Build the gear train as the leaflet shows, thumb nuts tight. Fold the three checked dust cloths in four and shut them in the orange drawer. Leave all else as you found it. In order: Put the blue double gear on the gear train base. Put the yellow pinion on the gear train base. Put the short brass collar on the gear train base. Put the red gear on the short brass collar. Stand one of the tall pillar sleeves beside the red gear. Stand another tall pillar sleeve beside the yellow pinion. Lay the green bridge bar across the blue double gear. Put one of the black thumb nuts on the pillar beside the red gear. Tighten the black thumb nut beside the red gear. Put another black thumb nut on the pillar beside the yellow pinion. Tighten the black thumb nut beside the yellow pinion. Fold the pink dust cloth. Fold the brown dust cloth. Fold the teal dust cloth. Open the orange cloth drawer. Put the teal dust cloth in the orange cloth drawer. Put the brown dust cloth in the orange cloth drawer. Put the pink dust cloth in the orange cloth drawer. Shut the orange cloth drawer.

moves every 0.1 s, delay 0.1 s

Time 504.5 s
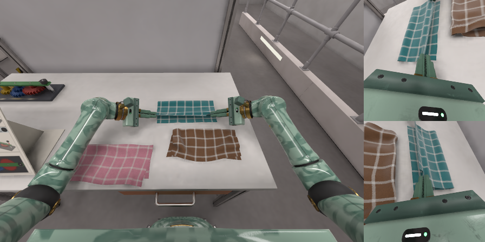C552 R537614346421552533500447585002e601601259 L475617342576555534500553415002e410603257 E500552

hold
R501499499500501500522 L500500499500500500522
hold
R500500500
hold
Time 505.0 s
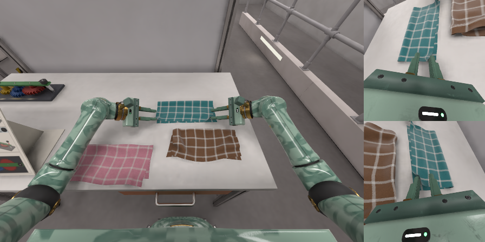C552 R537614346421552533501447585024e601601259 L475617342576555534500553415024e410603257 E500552

R500499499 L499499499
R506495497 L495495497
R511490495e507498496 L490490494
R514487493 L487488493
R513486493 L487487493
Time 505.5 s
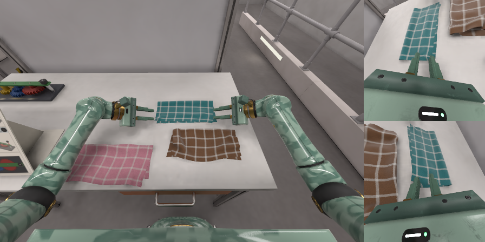C552 R541611344421552533501447585024e604600258 L471614340576555534500553415024e406602256 E500552

R512481495 L489481495
R509475497 L492474496
R507471498 L493470497
R506473498 L494472496
R504482498 L496482498
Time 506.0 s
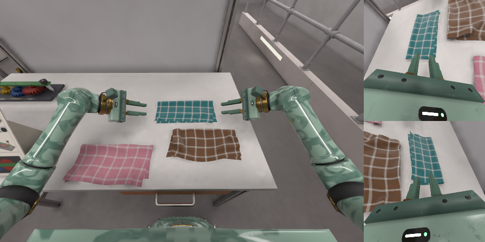C552 R546599342422552533501447585024e611594259 L467601338576555534500553415024e399596257 E500552

hold
L500499500
hold
hold
L504499502495495501532e504500506
L509499505489490502500
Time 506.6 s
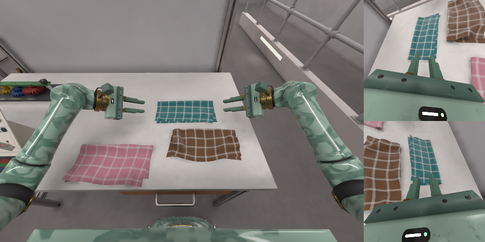C552 R546597342421552533501447585024e611593259 L467600338576555534501552415024e399595258 E500552

L511499506487488503500
L511499505487488503500
L510499505487488503500
L510499505486488503500
L511499506486488502500
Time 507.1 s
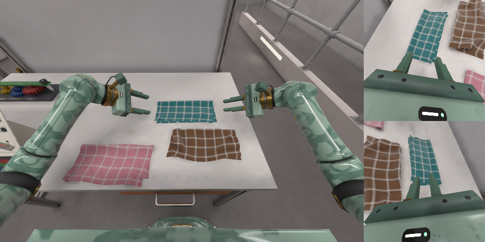C552 R546597342421552533501447585024e611593259 L472599342565567535518532407056e401591267 E500552

L511499505487488502500
L510499505487489503500
L510498504487489503500
L511498504487488503500e514489519
L511499504487488503500e515489519
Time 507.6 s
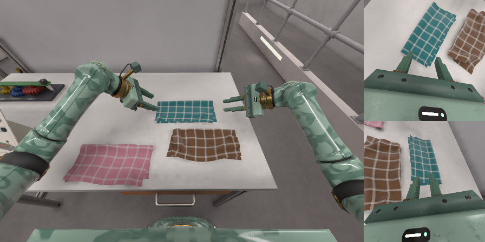C552 R546597342421552533501447585024e611593259 L477599344555578531537510408056e406585277 E500552

L511498504487488503500e514488519
L510498504487488503500
L510498504487488503500
L511498504487488503500
L511498504486489502500
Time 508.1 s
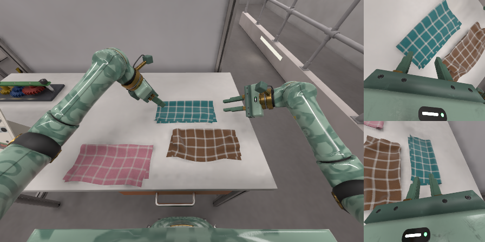C552 R546597342421552533501447585024e611593259 L483599347544587522557492418056e414578287 E500552

L511499504487488502500
L512502504490487504500
L513506504493486506500
L514508504494485507500
L514509505494485506500
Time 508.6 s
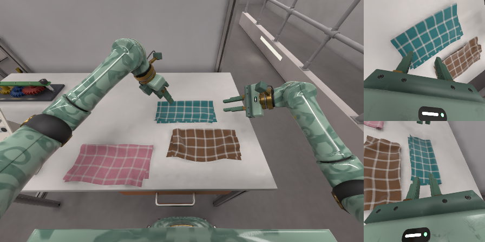C552 R546597342421552533501447585024e611593259 L489600349534593514575483437056e423572294 E500552

L514508505494485506500
L514508504494485507500
L514508504495485507500
L514508504495485506500
L514508504494485506500
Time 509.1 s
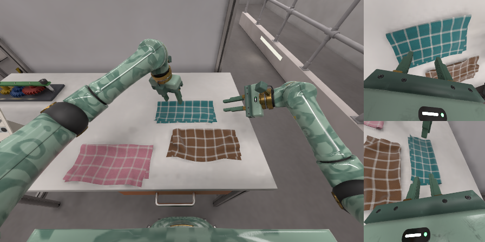C552 R546597342421552533501447585024e611593259 L496605352518598511592487462056e435567299 E500552

L514508503494485506500
L515508503494486506500
L515508503494486507500
L515508504495485507500
L514508503495486506500
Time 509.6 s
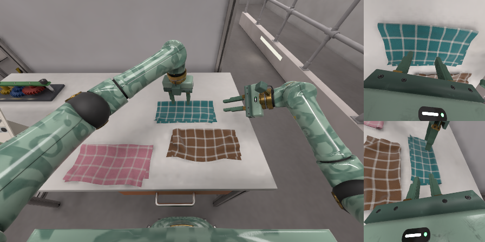C552 R546597342421552533501447585024e611593259 L504610354505600503599496489056e454560301 E500552

L508504501497491504500
L503501500
hold
hold
hold
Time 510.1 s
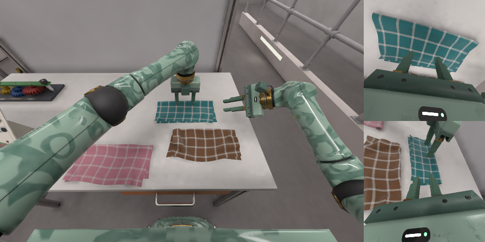C552 R546597342421552533501447585024e611593259 L507611355500600500600500500056e460558300 E500552

L500517501
L500531503500500499500
L500525502
L501509500
hold
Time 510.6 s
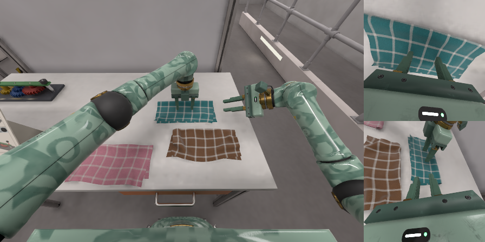C552 R546597342421552533501447585024e611593259 L507620356500600500600500500056e463561298 E500552

hold
L499502500
L499505500
L500506500
L500506500
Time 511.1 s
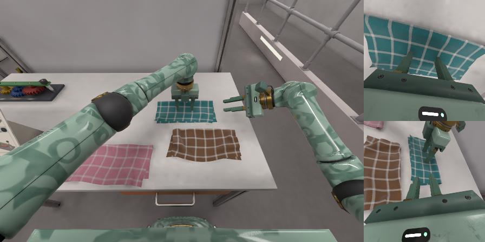C552 R546597342421552533501447585024e611593259 L507622356500600500600500500056e463562298 E500552

L500506500
L500505500
L500503499
L500503499500500500497
L500503500500500499509
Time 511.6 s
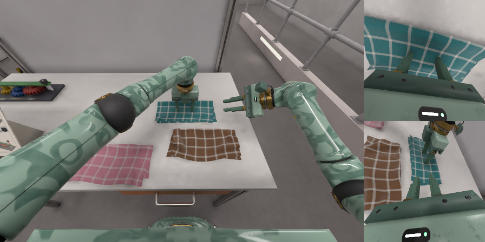C552 R546597342421552533501447585024e611594259 L507623356500600500600500500056e464562298 E500552

hold
hold
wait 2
L500503499500500499497
hold
L500503499500500499497
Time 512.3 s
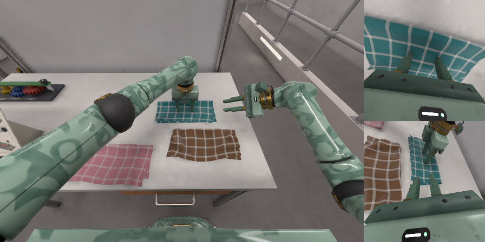C552 R546597342421552533501447585024e611594259 L507623356500600501600500500053e464562298 E500552

hold
L500503499499500499497
hold
L501503500500500499497
hold
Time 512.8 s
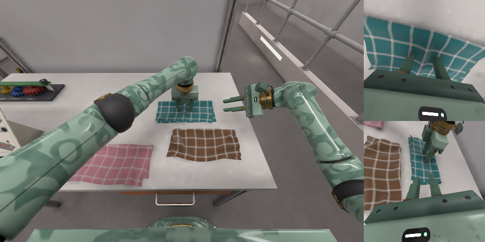C552 R546597342421552533501447585024e611593259 L507623356500600500600500500045e464562298 E500552

L501503499500500499497
hold
L500503499499500499497
hold
L501503499500500499497
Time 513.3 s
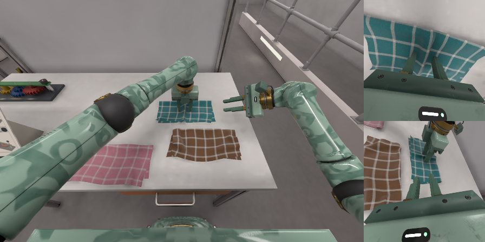C552 R546597342421552533501447585024e611593259 L507623357500600500600500500039e464562298 E500552

hold
L500503499500500499497
hold
L501503499500500500497
hold
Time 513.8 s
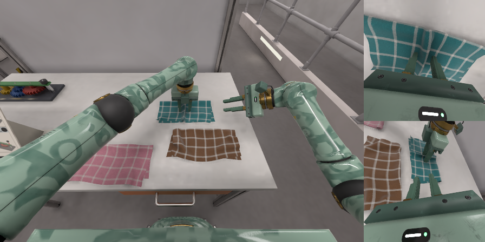C552 R546597342421552533501447585024e611593259 L507623356500600501600500500031e464562298 E500552

L501503499499500499497
hold
L500503499500500499497
hold
L500503499500500500497
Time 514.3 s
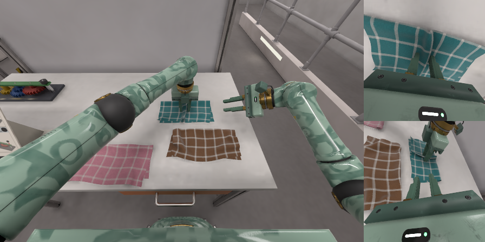C552 R546597342421552533501447585024e611593259 L507623356500600501600500500026e464562298 E500552

hold
L500503499499500499497
hold
L500503499500500499497
L500503499500500500500
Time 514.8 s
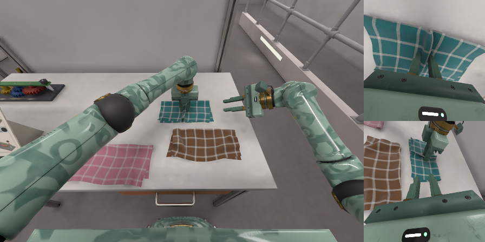C552 R546597342421552533501447585024e611593259 L507623356500600500600500500018e464562298 E500552

L501503499500500500497
hold
L501503499500500499497
hold
L500503499499500500497
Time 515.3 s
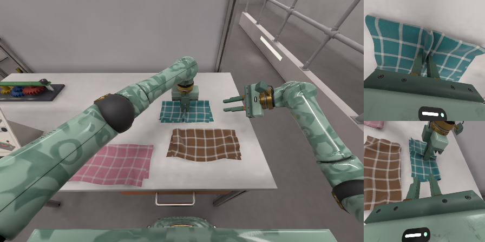C552 R546597342421552533501447585024e611593259 L507623356500600501600500500014e464562298 E500552

hold
L500503499500500500497
hold
L500503499500500499497
hold
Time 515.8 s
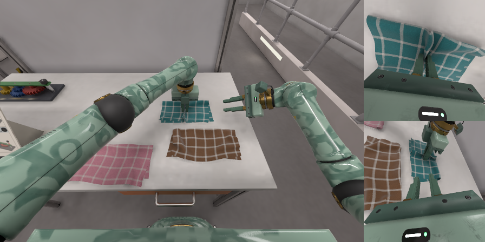C552 R546597342421552533501447585024e611593259 L507623356500600501600500500003e464562298 E500552

hold
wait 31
L500497499
L500491499
L500486500
L500484500
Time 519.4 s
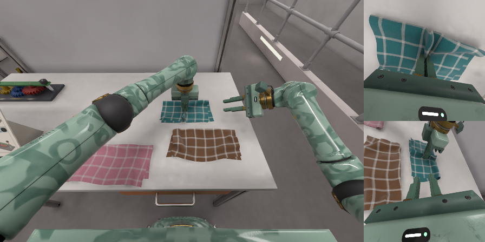C552 R546597342421552533501447585024e611593259 L507621356501600501600499500003e462562298 E500552

L500484499
L500483499
L500474498
L500465497
L499460496
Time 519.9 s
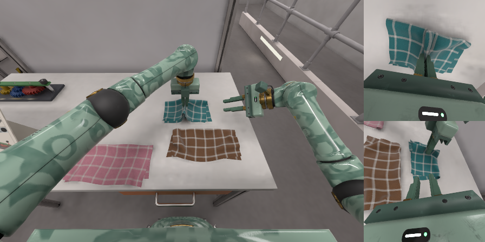C552 R546597342421552533501447585024e611593259 L507610356501600501600499500003e460558300 E500552

L500459496
L500459496
L500460496
L499460496
L499462496
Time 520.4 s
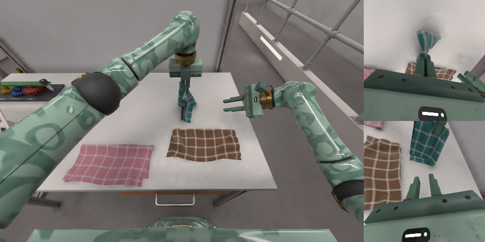C552 R546597342421552533501447585024e611593259 L507589354501600501600499500003e458548302 E500552

L500475497500501501500
hold
hold
hold
hold
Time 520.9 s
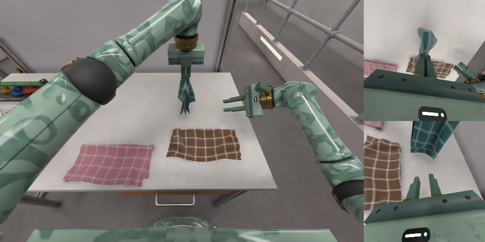C552 R546597342421552533501447585024e611593259 L507581353500600501600500499003e458544302 E500552

hold
hold
hold
hold
hold
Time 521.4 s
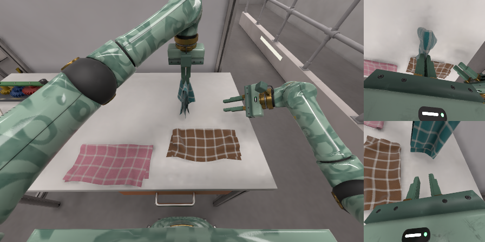C552 R546597342421552533501447585024e611593259 L507581353500600501600500499003e458544302 E500552

hold
hold
hold
hold
hold
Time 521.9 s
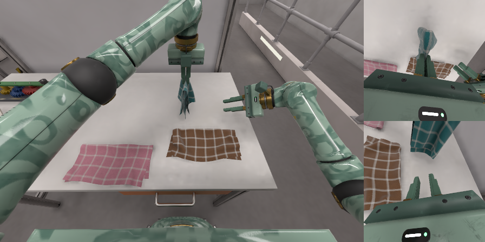C552 R546597342421552533501447585024e611593259 L507581353500600501600500499003e458544303 E500552

hold
hold
hold
hold
hold
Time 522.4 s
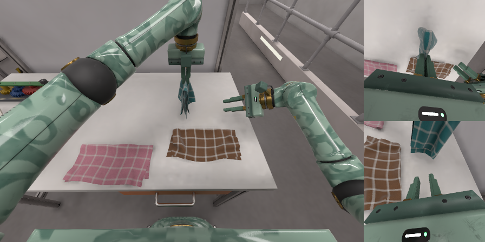C552 R546597342421552533501447585024e611593259 L507581353500600501600500499003e458544303 E500552

B499500500
B495504500
B489510500
B481517500
B474523500
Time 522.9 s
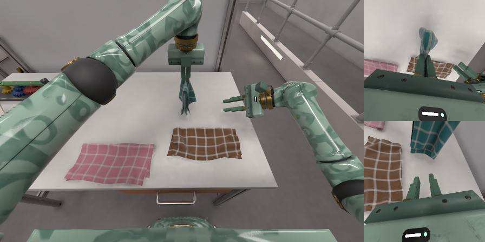C552 R546597342421552533501448585024e610593257 L507581353500600500600500499003e457543301 E500552

B468529500
B463533500
B459537500
B456540500
B455541500
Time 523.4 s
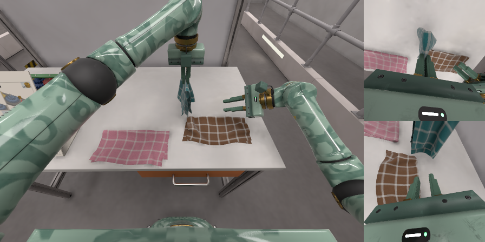C552 R546597342421552533501447585024e609593256 L507581353500600500600500499003e456544300 E500552

B454541500
B455541500
B457539501
B461535501
B466531500
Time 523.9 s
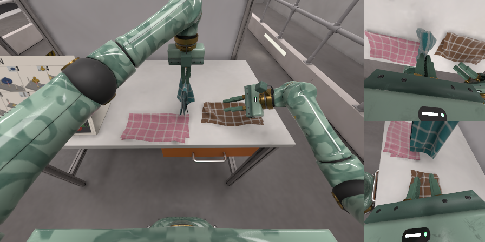C552 R546597342421552533501447585024e610594257 L507581353500600501600500499003e457544301 E500552

B471526500
B477520500
B485514500
B493507500
hold
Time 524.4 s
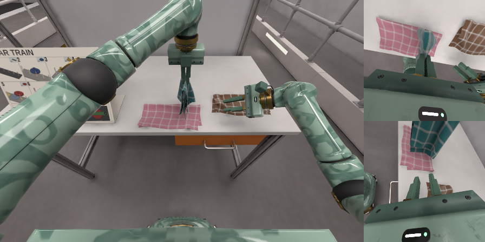C552 R546597342421552533501447585024e611594259 L507581354500600501600500499003e459544303 E500552

hold
hold
hold
hold
hold
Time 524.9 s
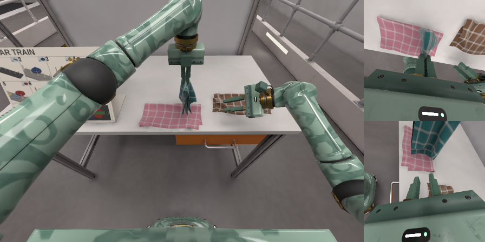C552 R546597342421552533501447585024e611593259 L507581353500600501600500499003e459544303 E500552

hold
hold
hold
hold
hold
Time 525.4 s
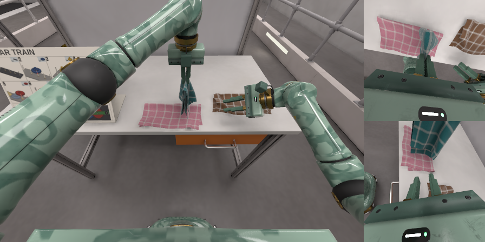C552 R546597342421552533501447585024e611593259 L507581353500600501600500499003e458544303 E500552

hold
hold
hold
hold
hold
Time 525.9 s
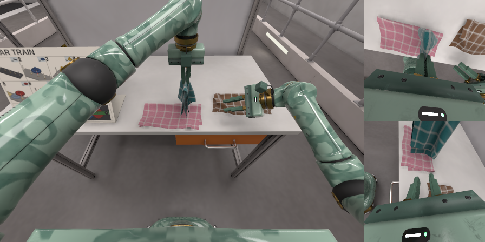C552 R546597342421552533501447585024e611593259 L507581353500600501600500499003e458544303 E500552

hold
hold
hold
hold
hold
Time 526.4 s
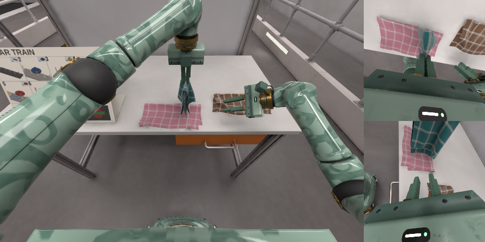C552 R546597342421552533501447585024e611593259 L507581353500600501600500499003e458544303 E500552

hold
hold
hold
hold
R503505482504503496508
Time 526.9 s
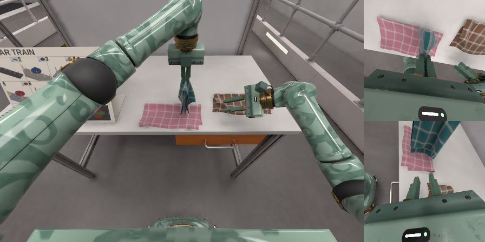C552 R546597342421552533501447585024e611593259 L507581353500600501600500499003e458544303 E500552

R507511464508507491500
R509513455511508489500e515510445
R508513456511508489500e509509444
R508513457510508489500e504508442
R507515459510507490500e497507442
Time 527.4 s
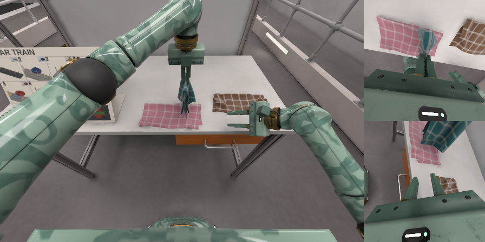C552 R550603323436557551501435576032e617598232 L507581353500600500600500499003e458544303 E500552

R505528473506504494500e489511453
R503542489e483513468
R501551498e481513478
R501552499e482510482
R501551497e483509486
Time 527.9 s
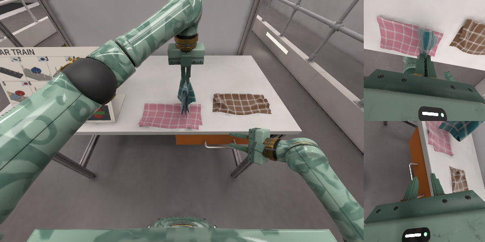C552 R552622314442558558501429571032e609603215 L507581353500600500600500499003e458543302 E500552

R501547497e485508490
R501530498e491505495
hold
hold
hold
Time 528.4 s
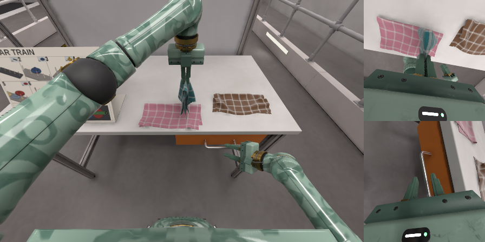C552 R553638314443558558501429571032e606605212 L507581353500600501600500499003e458544302 E500552

hold
R500500500
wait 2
R493506506
R487512513500499500500
R484515516
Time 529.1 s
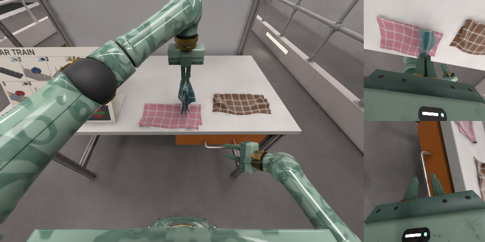C552 R551640316443558558501430571032e603607216 L507581353500600501600500499003e458544303 E500552

R486514514501500499500
R491509508
hold
R500500500
hold
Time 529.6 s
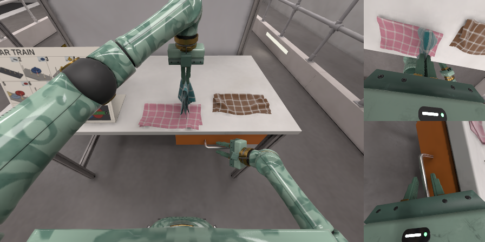C552 R546644321443558558500429570032e599610219 L507581353500600501600500499003e458544303 E500552

hold
hold
hold
R500499500500500500468
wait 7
R499501499
hold
hold
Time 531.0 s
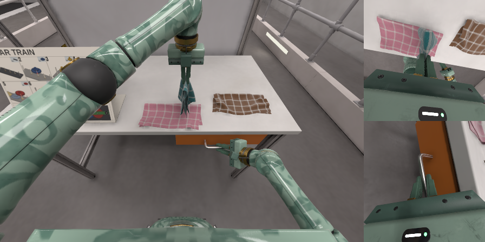C552 R546644321443558558500429570012e599610219 L507581353500600501600500499003e458544303 E500552

R500501496
R500501493
R499501491
R499501492
R499501494
Re498501498
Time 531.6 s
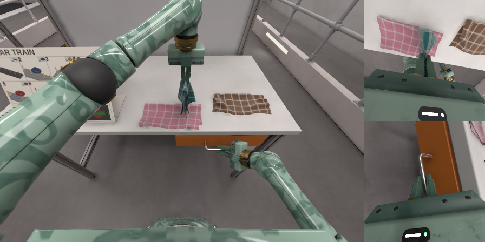C552 R546644319443558559500429570012e599610216 L507581353500600501600500499003e458544303 E500552

hold
hold
R499501488
R499500478
R499500472499499500500
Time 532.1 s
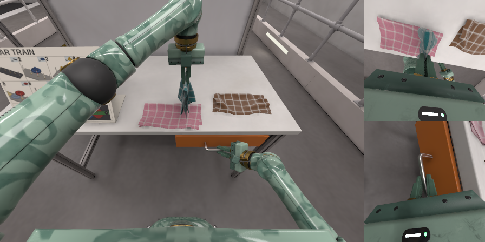C552 R546644315443558559500429570012e599609212 L507581353500600500600500499003e458544302 E500552

R499500473e501493477
R499500473
R498500473
R498500473
R498500474
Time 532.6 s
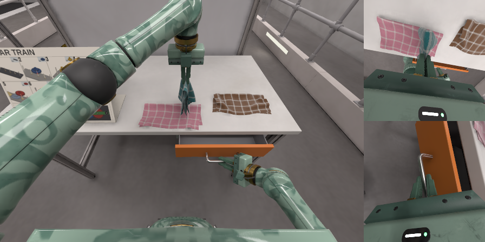C552 R546645302443558559500429570012e600605200 L507581353500600500600500499003e458544302 E500552

R498499474e502490478
R498499473e501489478
R498499473e501487478
R497499473e502486480
R497499473e502485480
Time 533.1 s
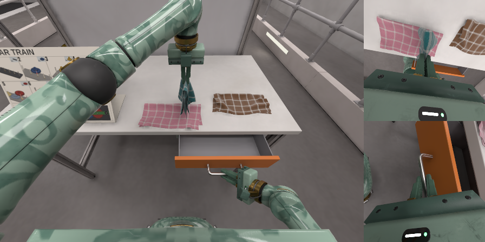C552 R546645289443558559500429570012e601598187 L507581353500600501600500499003e458544302 E500552

R497499473e502485480
R497499474e502484481
R497498475e503484484
R497498484e502490490
R497498493e501497497
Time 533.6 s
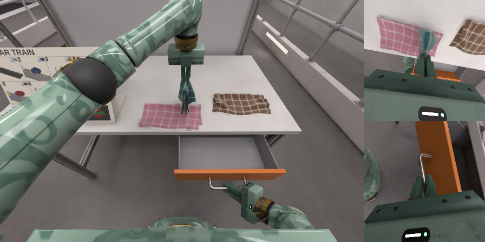C552 R546645276444558559500429571012e602590178 L507581353500600500600500499003e458544302 E500552

Re500500499
hold
hold
hold
hold
